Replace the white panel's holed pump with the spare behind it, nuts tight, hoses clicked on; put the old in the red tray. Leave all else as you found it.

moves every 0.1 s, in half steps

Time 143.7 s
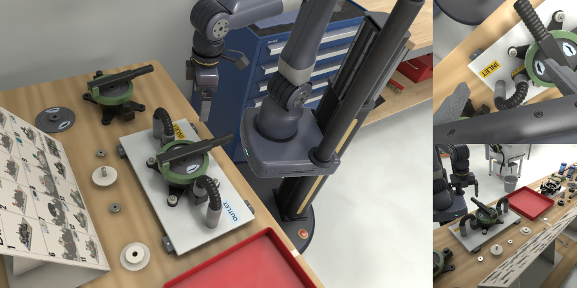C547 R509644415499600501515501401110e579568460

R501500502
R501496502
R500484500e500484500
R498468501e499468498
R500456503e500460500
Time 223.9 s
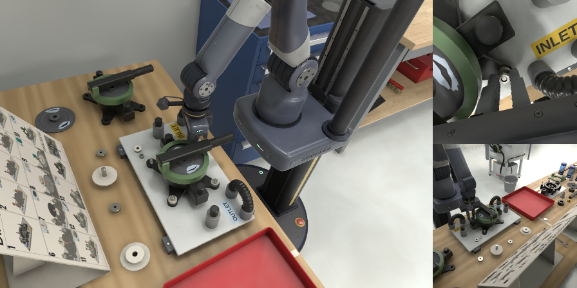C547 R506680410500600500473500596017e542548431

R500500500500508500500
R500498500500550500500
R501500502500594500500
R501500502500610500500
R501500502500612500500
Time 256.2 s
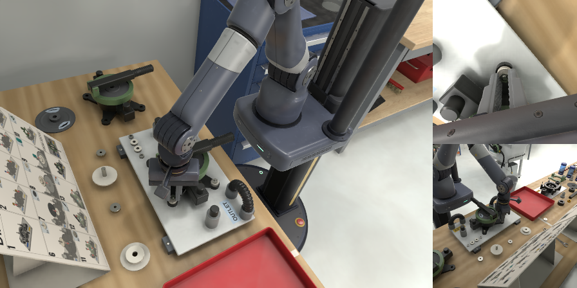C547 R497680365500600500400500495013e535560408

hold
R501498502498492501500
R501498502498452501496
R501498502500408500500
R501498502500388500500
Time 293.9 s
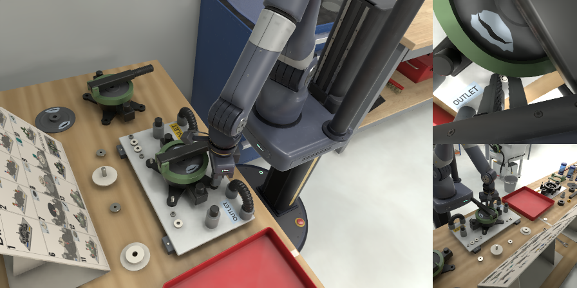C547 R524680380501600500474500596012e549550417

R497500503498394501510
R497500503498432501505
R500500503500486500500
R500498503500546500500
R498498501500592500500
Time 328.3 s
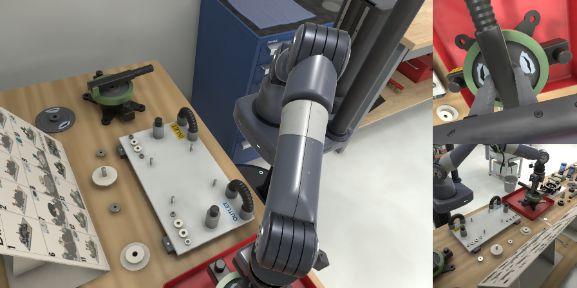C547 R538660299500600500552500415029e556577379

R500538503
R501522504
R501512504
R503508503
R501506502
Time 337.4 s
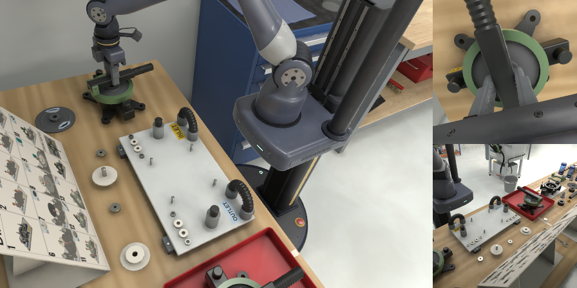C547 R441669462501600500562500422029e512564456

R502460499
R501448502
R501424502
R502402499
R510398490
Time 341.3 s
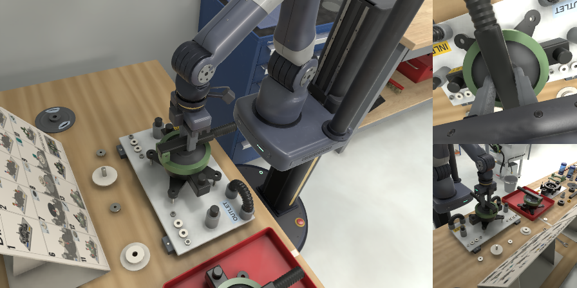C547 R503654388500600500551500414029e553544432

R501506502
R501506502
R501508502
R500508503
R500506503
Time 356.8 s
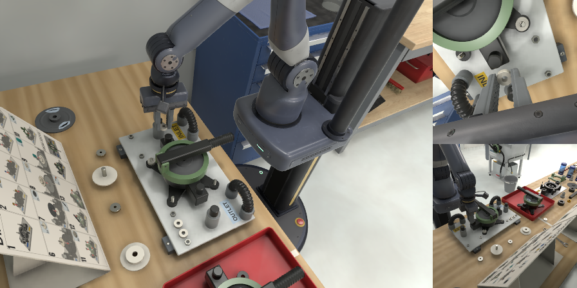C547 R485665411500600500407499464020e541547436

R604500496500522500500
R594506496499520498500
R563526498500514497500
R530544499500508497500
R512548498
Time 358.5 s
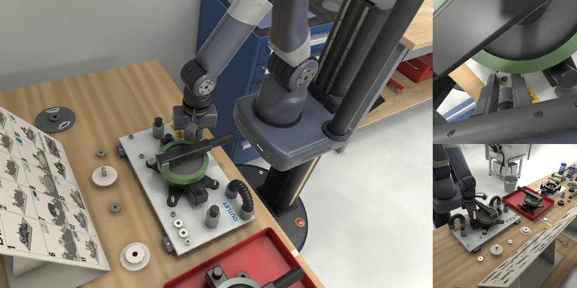C547 R506679410500600500402500479020e543547432

R500510500
R500510500
R501510502
R500508503
R498508501
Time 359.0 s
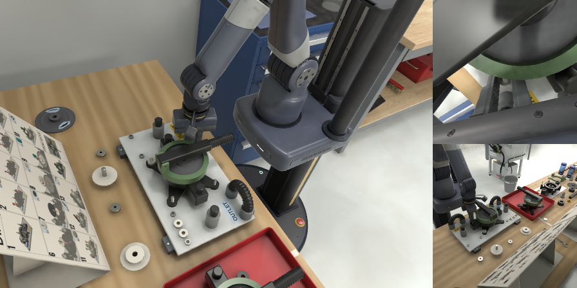C547 R506682410500600500402500479020e540548431

R500510500
hold
R501500502
hold
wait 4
R501500502500500500510
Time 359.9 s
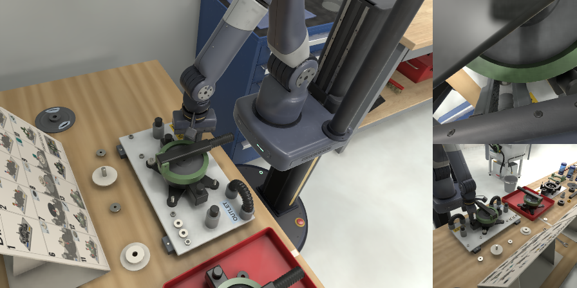C547 R506683410500600500402500479020e539549430

R501500502500500500507
hold
R500498500
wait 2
R500482503
R500460503
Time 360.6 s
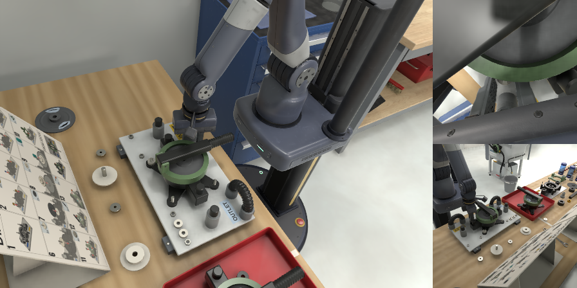C547 R506681410500600500402500479027e541548431

R500430500
R500408500
R502404499500496500500
R499414493500488500503
R500444477500464500500
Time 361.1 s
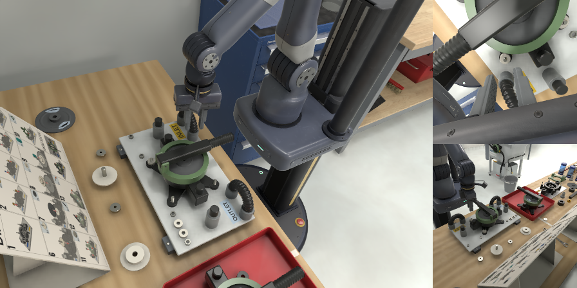C547 R506659409500600500403500475030e559541441

R499472460500438500500
R498490443500416500500
R499498434500404500500
R500500433500400500500
R499500434500400500500
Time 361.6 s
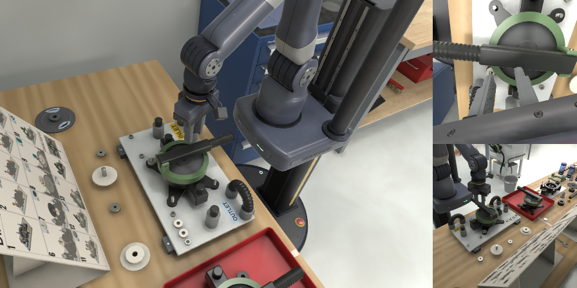C547 R506655394499600500448500415030e556542436

R499500434499398498500
R497500433499398498500
R497500433497398500500
R500500433498398501500
R501498435500398500500
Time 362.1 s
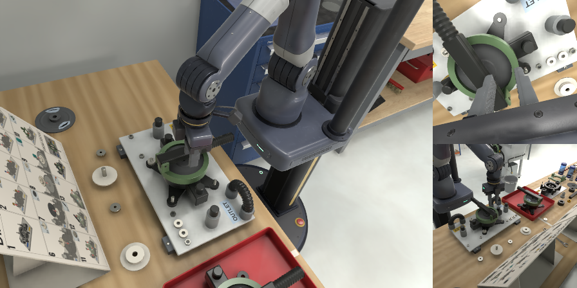C547 R506655375500600500540500409030e551546426

R500498433500398500500
R497500436497400500500
R499500434497400500500
R499498432500398500500
R499498434500398500500
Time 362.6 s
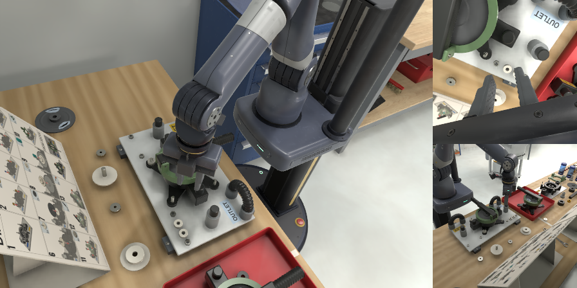C547 R505655356500600500598500481030e548551415

R498500437499402498500
R499506444497412500500
R499526460498436501500
R500550477498462501500
R501576492498484501500
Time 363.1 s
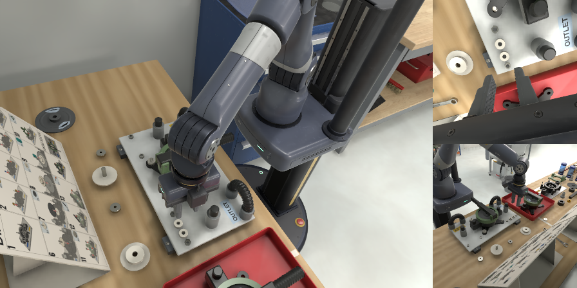C547 R505661343500600500587500548030e544558404

R500590500
R500576503500500500500
R500550503
R500522503
hold
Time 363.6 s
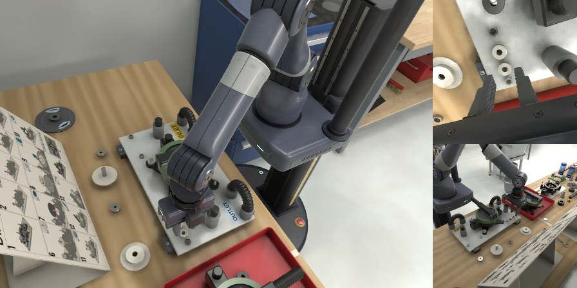C547 R505678342500600501586500550030e540565397

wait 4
R501498504
hold
R500498503
hold
R500498503
R500504503
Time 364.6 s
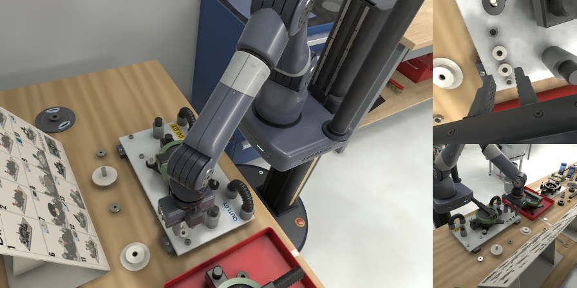C547 R505678343500600500587500550030e540564398

R500514503
R500522503
R500524503
R500520503
R501514502
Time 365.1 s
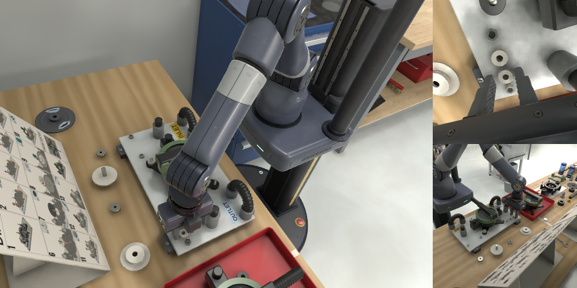C547 R505684343500600500587500550030e538567395

R501508502
hold
R500500503
R500498503500500500486
hold
hold
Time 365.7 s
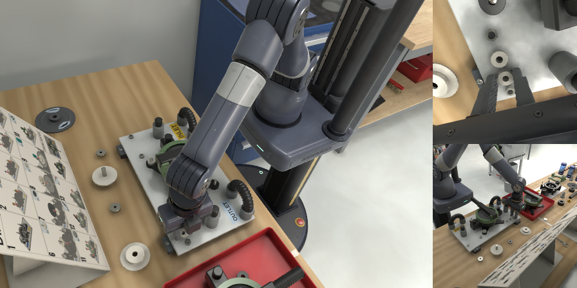C547 R505685343500600500587500550020e538568395

hold
hold
R501500502500500500495
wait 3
R501482504
R501462504
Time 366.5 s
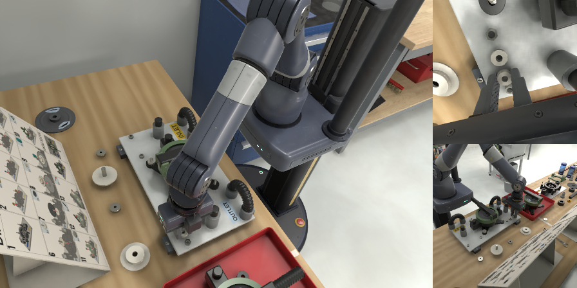C547 R505683343500600501587500550020e538567395

R500432503
R501414504
R509424518500496500500
R519448539500490500500
R533474566500484500500
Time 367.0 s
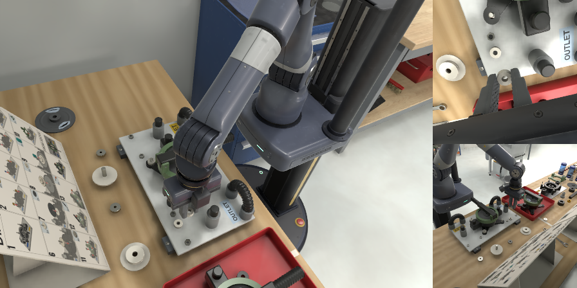C547 R508665349499600500584500555020e544557405

R543490589499480498500
R549498599500476500500
R549498599500476500500
R547500593500478500500
R540504585502480499500
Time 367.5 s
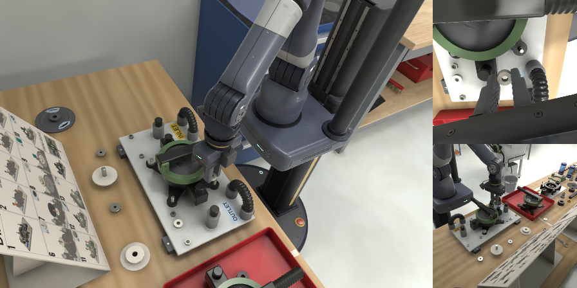C547 R520665374500600499570501571020e554546422

R528524560502486499500
R515544532
R506550513
R501540504500498500500
R500522500
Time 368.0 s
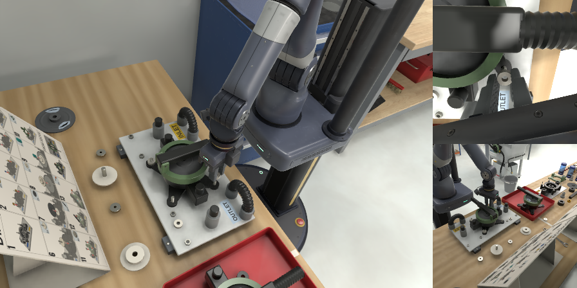C547 R523675380500600500567500575020e552547421

hold
hold
hold
R500500503
R500504503
R500508503
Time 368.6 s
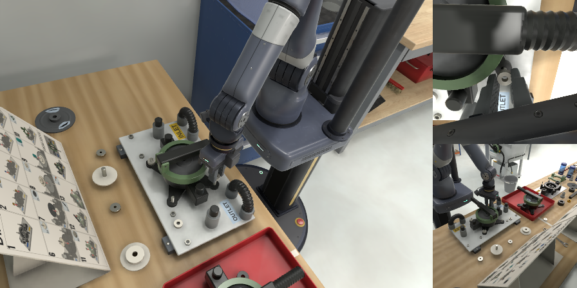C547 R523677380500600500566500575020e552548420

R498510501
R498510501
R501510502
R501508502
R500508503
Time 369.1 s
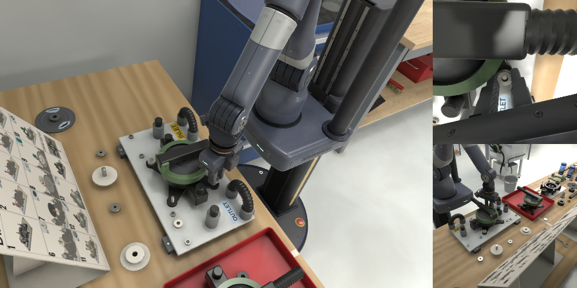C547 R523679380500600500566500575020e550549418

R500510503
R500510503
R500510503
R500508503
R500508503
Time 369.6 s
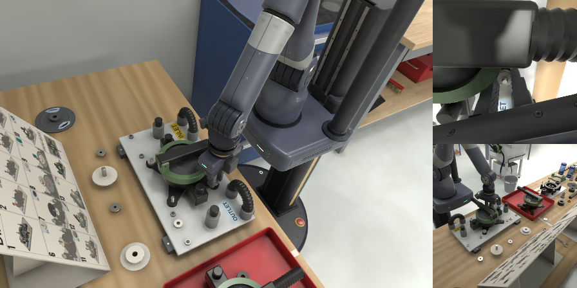C547 R523682380500600500566500575020e549550416

R500506503
hold
hold
R500500503501500502510
R500500503501502502507
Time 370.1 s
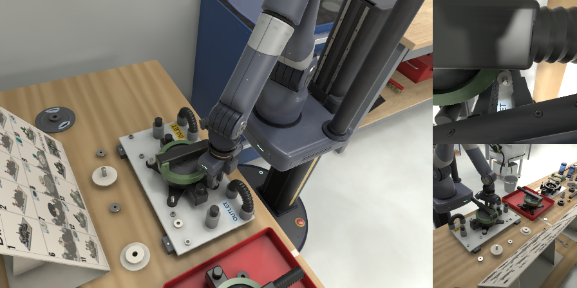C547 R523683380500600500566500575026e548551415

hold
hold
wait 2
R501482502
R501464502
R500440500
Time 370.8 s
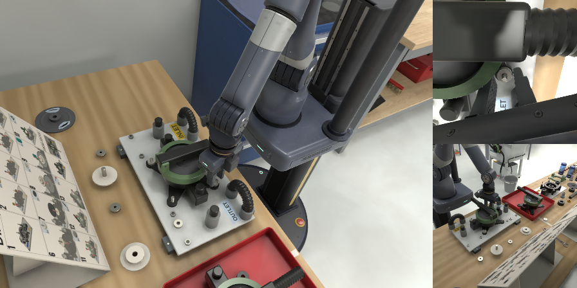C547 R523679380499600500567500574027e550549418

R497424497499500498503
R486434483499504498500
R474456464500510500500
R458482441500518500500
R444494424500522500500
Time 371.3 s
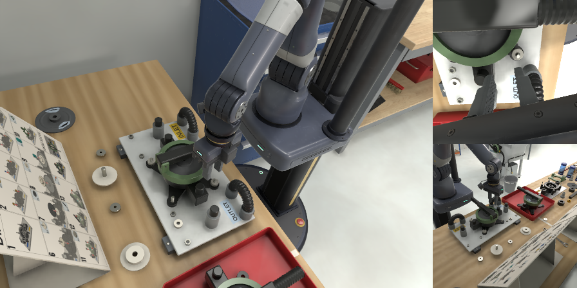C547 R519665374500600500571500571030e553547422

R437500415500524500500
R440502415500524500500
R447506425500522500500
R457512440500518500500
R473534463498512501500
